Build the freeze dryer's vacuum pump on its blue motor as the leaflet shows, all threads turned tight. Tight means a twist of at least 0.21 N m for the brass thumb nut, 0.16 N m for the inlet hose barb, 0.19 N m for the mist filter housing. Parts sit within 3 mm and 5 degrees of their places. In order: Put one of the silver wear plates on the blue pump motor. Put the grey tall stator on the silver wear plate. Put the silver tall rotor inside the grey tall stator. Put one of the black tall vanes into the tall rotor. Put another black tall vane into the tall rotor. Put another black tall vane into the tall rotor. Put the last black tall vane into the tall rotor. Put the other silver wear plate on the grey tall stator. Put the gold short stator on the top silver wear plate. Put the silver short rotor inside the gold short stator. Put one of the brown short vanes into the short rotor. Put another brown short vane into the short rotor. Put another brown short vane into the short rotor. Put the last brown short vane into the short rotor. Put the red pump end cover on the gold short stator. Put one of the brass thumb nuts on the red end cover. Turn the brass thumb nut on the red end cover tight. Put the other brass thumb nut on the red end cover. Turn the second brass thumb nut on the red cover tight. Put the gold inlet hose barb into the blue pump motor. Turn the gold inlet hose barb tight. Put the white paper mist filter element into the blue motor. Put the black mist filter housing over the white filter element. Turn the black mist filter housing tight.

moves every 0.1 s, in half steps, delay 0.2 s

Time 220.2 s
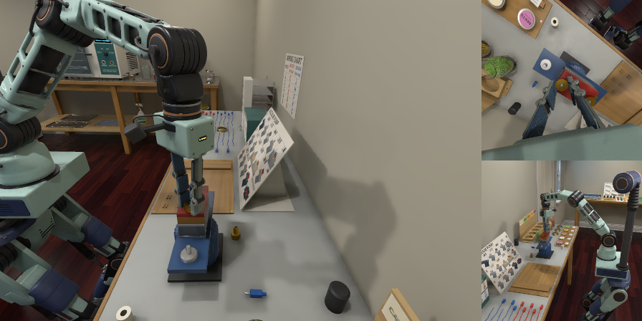C528 R477574343499600499429500571027e406491392

R501498502499602498500
R501498502499564498500
hold
hold
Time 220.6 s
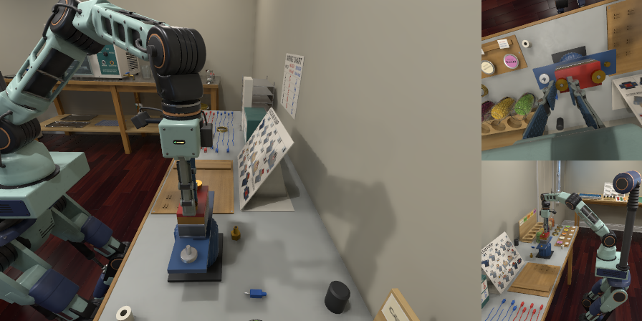C528 R477574343499600500499500600027e409495397

hold
R500498500498500499510
hold
hold
R500500500500500500500
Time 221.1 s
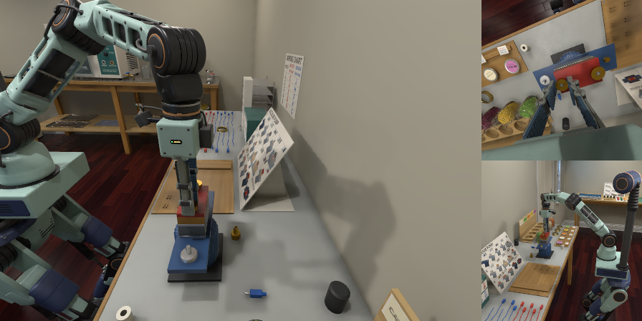C528 R477574343500600499503501600027e409495398

R500500500501474502500
R500500500501430502500
R499500498501400502500
R498500499501390502500
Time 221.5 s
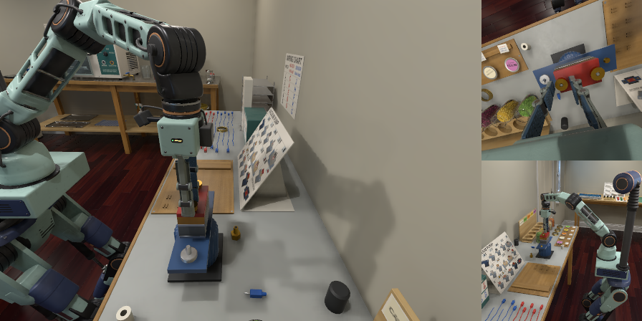C528 R477574343500600499496501600037e409495398

R500500500500388500500
R500502500500390500500
R500500500499388502500
R500500500499388502500
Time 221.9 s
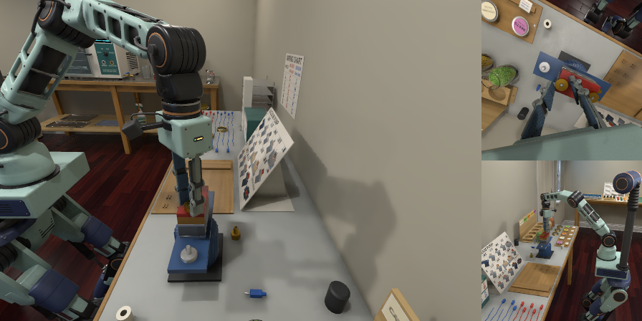C528 R477574343500600499425500567037e406491393

R500500500501390502500e493492483
R500500500501390502500
R502500499501390502500
R500500500501392502500
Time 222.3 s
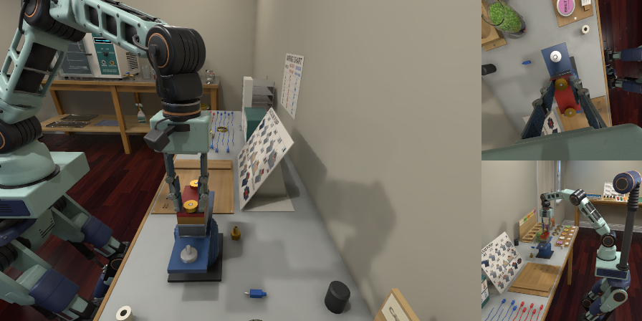C528 R477574343500600499401499488037e403489389

R500500500501390502500
R500500500501390502500
R500500500501390502500
R500500500500388500500
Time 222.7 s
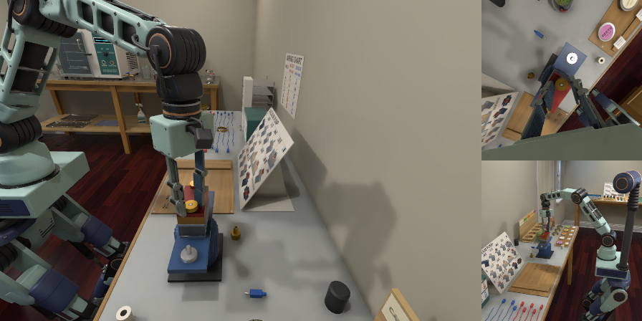C528 R477574343499600499443499418037e401488384

R500500500500388500500
R500500500501390502500
R500502500499390502500
R500502500499390502500
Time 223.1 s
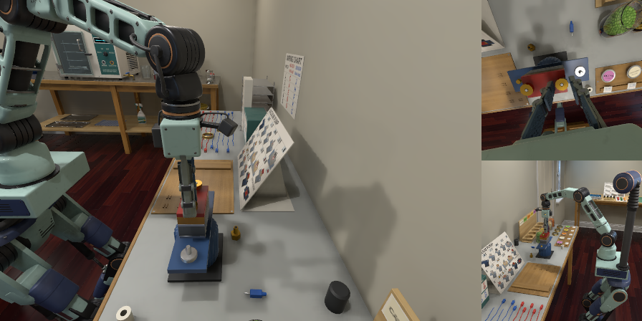C528 R477574343500600499525499403037e399486379

R498500501501390502500
R500500500501388502500
R500500500500390500500e494500487
R500500500500388500500
